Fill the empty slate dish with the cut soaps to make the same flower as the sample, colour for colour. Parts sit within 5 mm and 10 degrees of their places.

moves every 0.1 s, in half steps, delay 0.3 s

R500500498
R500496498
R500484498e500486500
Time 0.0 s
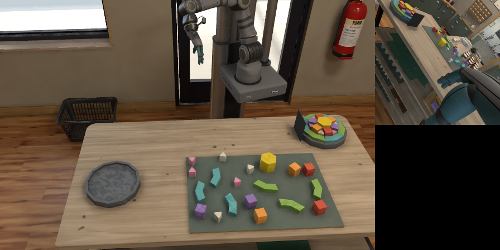C541 R510698597500600500531500405081t513490603i518589604m503590605e562661666

R502468498e500468500
R502452498e500452500
R502440498e500446498
R500436498e500446498
R500440498e500446498
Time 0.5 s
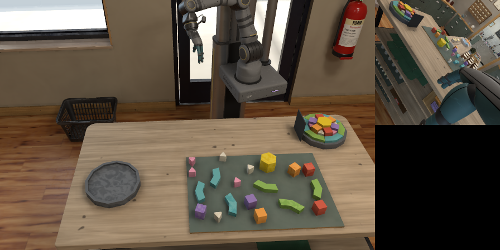C541 R510696597500600500531500405081t513490603i518589604m503590605e562659666

R500444498e500446500
R500446498e500446500
R502448498e500446500
R502448498e500446500
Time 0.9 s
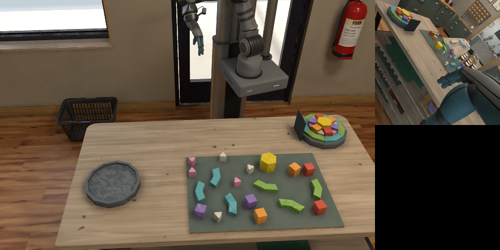C541 R510685597500600500531500405081t513490603i518589604m503590605e562648666

R502446498e500446500
R500446498e500446500
R500448498e500446500
R500458498e500448502
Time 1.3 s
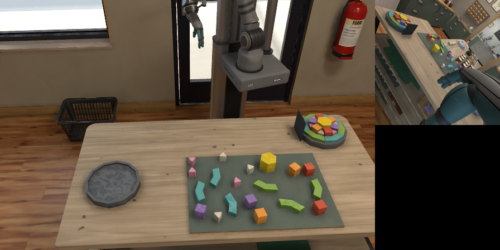C541 R510677597500600500531500405081t513490603i518589604m503590605e562641666

R502474498e500462502
hold
hold
hold
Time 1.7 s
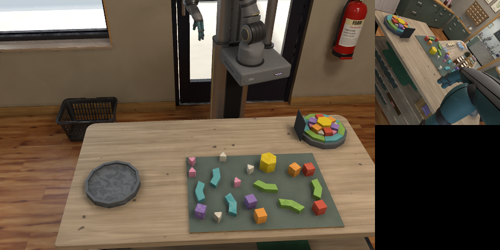C541 R510668597500600500531500405081t513490603i518589604m503590605e562632666

hold
B505499496
B516497488
B530495478
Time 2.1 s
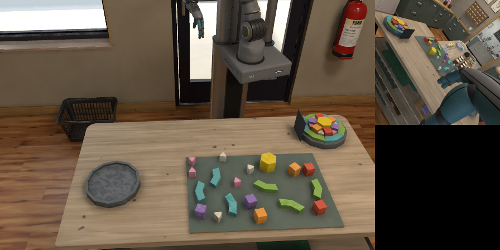C541 R510667597500600500531500405081t513490603i518589604m503590605e562629666

B543492468
B553490460
B560488454
B563488452
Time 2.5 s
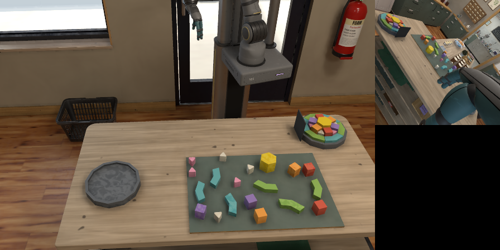C541 R508667592500600500527500404081t513490603i518589604m503590605e563629661

B562488452
B558489456
B550490462
B538492471
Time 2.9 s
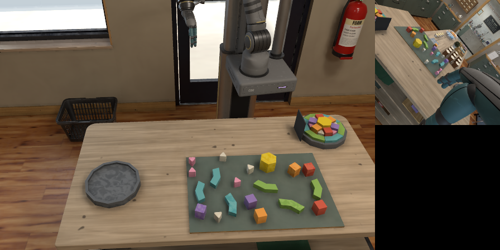C541 R503667576500600500514500401081t513490603i518589604m503590605e565629639

B524495481
B511498492
hold
hold
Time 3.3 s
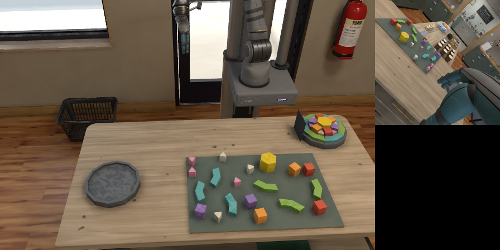C541 R496667565500600500504500400081t513490603i518589604m503590605e565629619

hold
R498500496
hold
hold
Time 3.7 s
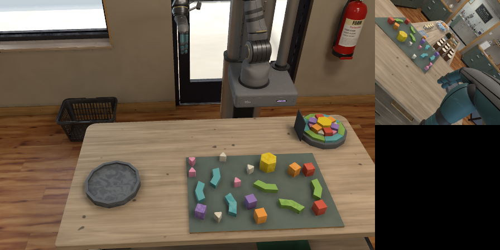C541 R496667565500600500504500400081t513490603i518589604m503590605e565629616

hold
E503503
E521518
E550542
E578566
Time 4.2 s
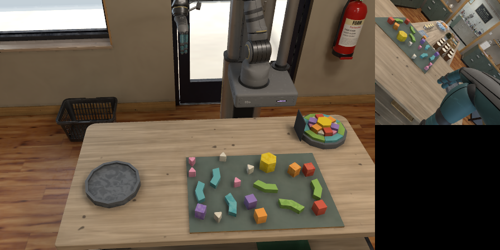C541 R495667565500600500504500400081t513490603i518589604m503590605e564629616

E590576
E580567
hold
hold
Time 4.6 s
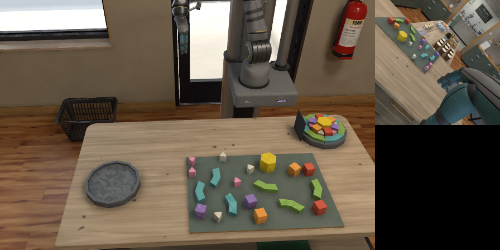C541 R495667565500600500504500400081t513490603i518589604m503590605e564629616

hold
hold
hold
hold
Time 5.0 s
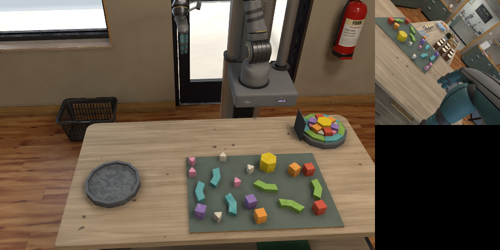C541 R496667565500600500504500400081t513490603i518589604m503590605e564629616

hold
hold
hold
Ri501500500m501500500
Ri502500500
Rm502500500
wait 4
R513506482500498500500t500503501i500494501m500496500
R527514467500496500500t500509501i500488501m500491500
R548526444498492500500t500511501i500486501m500488500
R565536424498488502500t500512500i500488500m500488500
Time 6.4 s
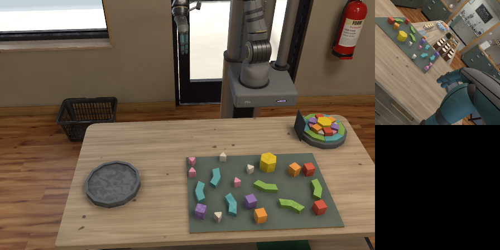C541 R495667565500600500504500400081t513490603i520589604m505590605e564629616

R583544403496482502500t500511500i500489500m500488500
R596550389496478502500t500512500i500490500m500488500
R604554382494474502500t500506500i500496500m500493500
R606556378494472502500t500505500i500497500m500495500
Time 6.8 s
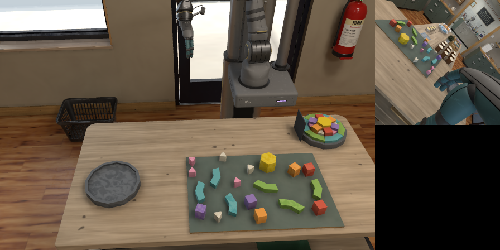C541 R502670557500600499508499400064t513500605i520575606m505578605e567629617

R608558378494470502500t500504500m500497500
R606558378492468502500i500497500
R606558378492466502500t501513499i500492499m500494499
R606558378490464502500t500501500i500499500m500499500
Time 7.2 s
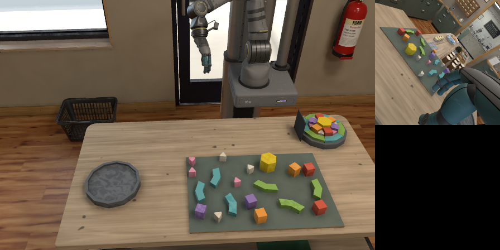C541 R518679538499600497521497402045t513510605i520567606m505568605e568629617

R606558378490462502500
R606558378490462500500
R606556378490462500500
R604552376490462502500t500499500e616514320
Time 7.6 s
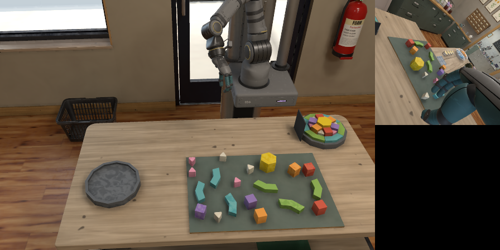C541 R536689518499600493540494408032t513518604i520561605m505563605e565626608

R604552376488462502500e612536330
R604558376488462500500e583554353
R604562378488462498500
R604560378490462498500
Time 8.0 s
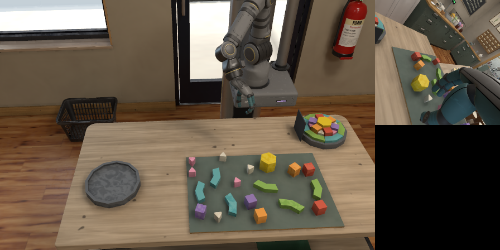C541 R554698498501599489559490420039t513514605i520564606m505565605e576625583

R606558376490464498500
R606558376490466496500
R606558378490468496500
R606556380492470496500e511606412
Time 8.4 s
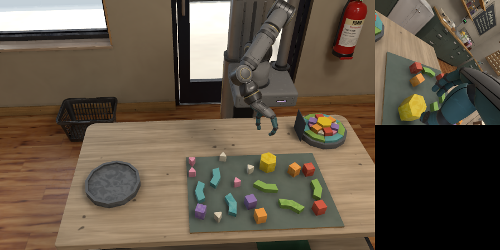C541 R572708478504599484575486435039t513514605i520564606m505565605e588634560

R600552385492474498500
R594550393494478498500
R581544409494482498500
R567536424494486498500
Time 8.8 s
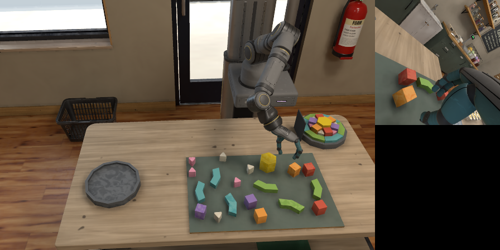C541 R589718457509598481585483450039t513514605i520564606m505565605e590650543

R552526442494490498500
R537518459
R523510477
R510504488498498498500
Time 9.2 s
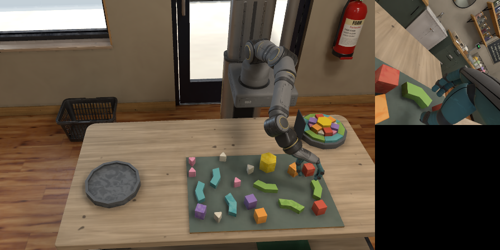C541 R604726441512597481590481461039t513514605i520564606m505565605e588669532

hold
hold
hold
hold
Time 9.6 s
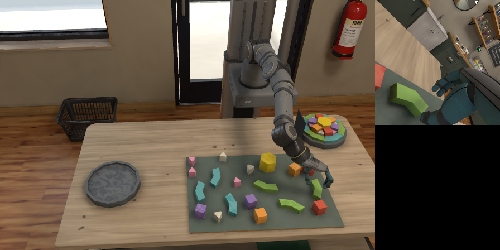C541 R609728436513597480591480463039t513514605i520564606m505565605e584679529

R508508500
R514520500
R516536503
R510546502
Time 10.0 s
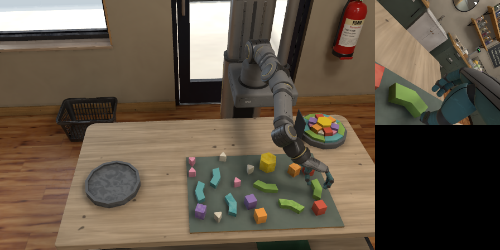C541 R609728435514597480591479464039t513514605i520564606m505565605e583681529

R504544500
R500536500
R500522500
hold
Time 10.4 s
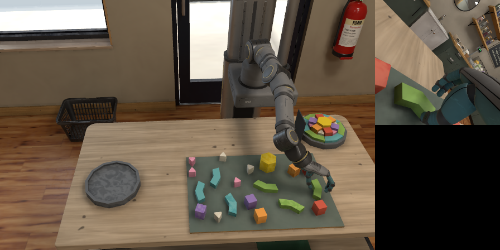C541 R611734435514597480591479464039t513514605i520564606m505565605e584682529

hold
hold
hold
hold
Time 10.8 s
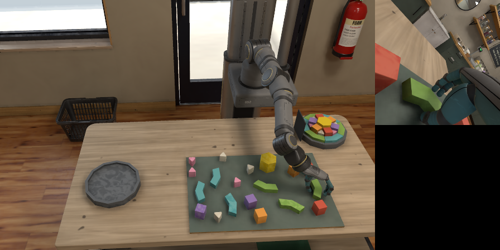C541 R611738435514597480591479464039t513514605i520564606m505565605e584685529

hold
R496498500
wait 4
Rt500505500i500495500m500495500
R500498502
Rt500505500i500494500m500495500
Rt500505500i500494500m500495500
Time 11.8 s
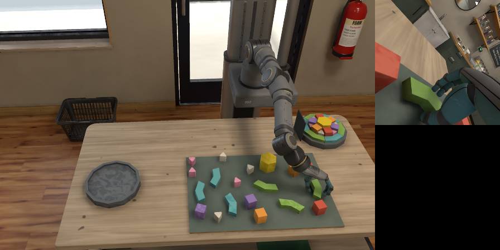C541 R611738435514597480591479464039t513514605i520564606m505565605e584685529

R500500500t500504500i500494500m500495500
Rt500504500i500494500m500495500
Rt500500499i500499500m500495500
Rt500501500i500498500m500499500
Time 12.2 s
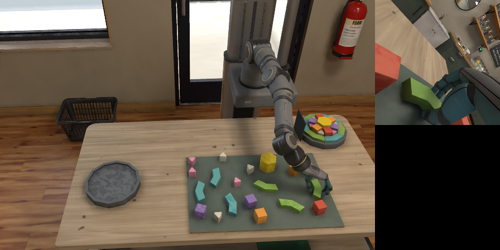C541 R611738436514597480591479464028t513519605i520558606m505559605e584685529

Rt500506499i500496499m500498499
Rt501512498i499494498m500497498
Rt501515497i499493498m500495498
Ri499493498
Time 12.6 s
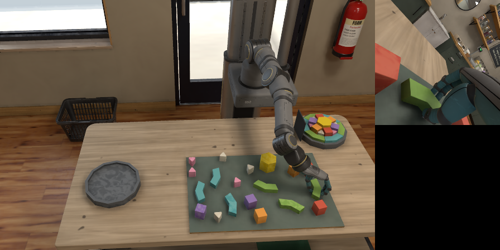C541 R611738435514597480591479464023t513519605i520555606m505555606e584685529

Ri499492498m500494498
hold
hold
R498480500
R496458502
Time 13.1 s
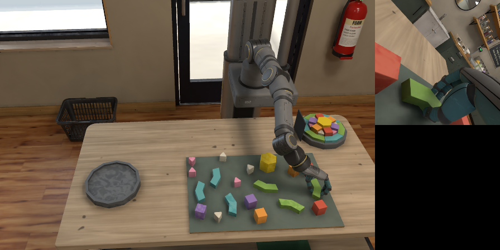C541 R611738435514597480591479464021t513521605i520554606m506555605e584685529

R476432509498498500500
R447420520500494500500
R407428535500490500500e484434511
R376444548502486500500e466448507
